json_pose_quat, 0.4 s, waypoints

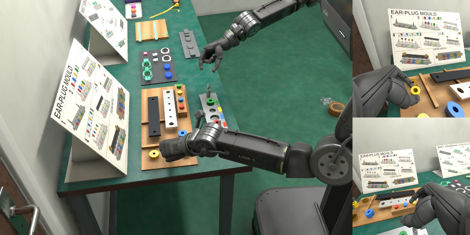R 422 -222 152, 30 65 -70, 91 -42 0, 20, tips 13 16 105, 12 62 105, 6 37 63, -9 34 55, -18 33 50. L 561 58 59, 11 -63 -77, -99 -17 0, 8, tips 12 -24 104, 13 -52 105, 5 -37 57, -8 -33 52, -17 -33 47. Base. Camera 494 777 812, 4 -75 -66, -100 1 -7
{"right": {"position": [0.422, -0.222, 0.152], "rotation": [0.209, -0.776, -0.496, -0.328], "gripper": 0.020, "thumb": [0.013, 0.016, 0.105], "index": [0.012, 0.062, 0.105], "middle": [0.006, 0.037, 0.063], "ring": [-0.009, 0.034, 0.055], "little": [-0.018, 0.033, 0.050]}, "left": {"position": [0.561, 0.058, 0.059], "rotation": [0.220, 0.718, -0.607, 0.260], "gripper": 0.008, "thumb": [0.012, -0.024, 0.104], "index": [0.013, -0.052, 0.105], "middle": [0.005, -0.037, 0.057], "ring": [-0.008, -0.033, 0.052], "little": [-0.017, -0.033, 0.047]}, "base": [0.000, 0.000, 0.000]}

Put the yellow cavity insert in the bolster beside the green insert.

{"right": {"gripper": 0.021, "middle": [0.006, 0.037, 0.062], "little": [-0.018, 0.033, 0.049]}, "left": {"position": [0.500, -0.028, 0.081], "rotation": [0.249, 0.650, -0.677, 0.238], "gripper": 0.000, "thumb": [0.013, -0.039, 0.099], "index": [0.015, -0.039, 0.101], "middle": [0.005, -0.037, 0.054], "ring": [-0.008, -0.033, 0.049], "little": [-0.018, -0.034, 0.044]}}
